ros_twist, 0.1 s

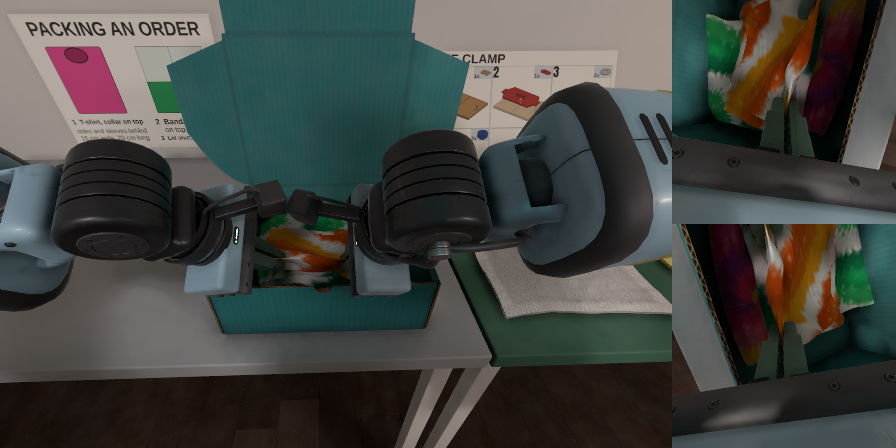R 533 -18 80, 50 25 -83, 85 4 53, 3. L 536 83 82, 50 -38 -78, -85 -3 -53, 3. Base. Head 0 38. Camera 245 0 370, 79 0 -61, 0 -100 0

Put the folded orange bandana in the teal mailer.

right_twist: {linear: {x: 0.000, y: 0.000, z: 0.000}, angular: {x: 0.00, y: 0.00, z: 0.00}}
right_gripper: {position: 0.018}
left_twist: {linear: {x: 0.000, y: 0.000, z: 0.000}, angular: {x: 0.04, y: 0.01, z: -0.02}}
left_gripper: {position: 0.018}
cmd_vel: {linear: {x: 0.000, y: 0.000}, angular: {z: 0.00}}
head: {pan: 0.00, tilt: 0.00}
